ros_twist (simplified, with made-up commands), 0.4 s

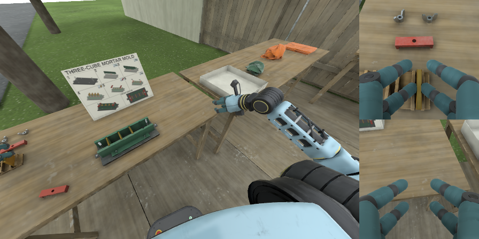R 471 -370 177, 76 11 -64, 14 -99 0, 30, tips 19 -23 131, 19 23 132, -19 23 131, -19 -23 131. L 626 613 69, 66 22 -72, 32 -95 0, 18, tips 19 18 131, 19 -17 131, -19 -10 129, -19 10 129. Base. Camera 125 -28 563, 62 -24 -75, -36 -93 0

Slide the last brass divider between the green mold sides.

right_twist: {linear: {x: 0.000, y: 0.000, z: 0.000}, angular: {x: 0.00, y: 0.00, z: 0.00}}
right_gripper: {position: 0.030}
right_thumb: {thumb_x: 0.000, thumb_y: 0.000, thumb_z: 0.000}
right_index: {index_x: 0.000, index_y: 0.000, index_z: 0.000}
right_middle: {middle_x: 0.000, middle_y: 0.000, middle_z: 0.000}
right_ring: {ring_x: 0.000, ring_y: 0.000, ring_z: 0.000}
left_twist: {linear: {x: -0.003, y: -0.082, z: 0.074}, angular: {x: -0.01, y: 0.01, z: -0.01}}
left_gripper: {position: 0.018}
left_thumb: {thumb_x: 0.000, thumb_y: 0.000, thumb_z: 0.000}
left_index: {index_x: 0.000, index_y: 0.000, index_z: 0.000}
left_middle: {middle_x: 0.000, middle_y: 0.000, middle_z: 0.000}
left_ring: {ring_x: 0.000, ring_y: 0.000, ring_z: 0.000}
cmd_vel: {linear: {x: 0.000, y: 0.000}, angular: {z: 0.000}}
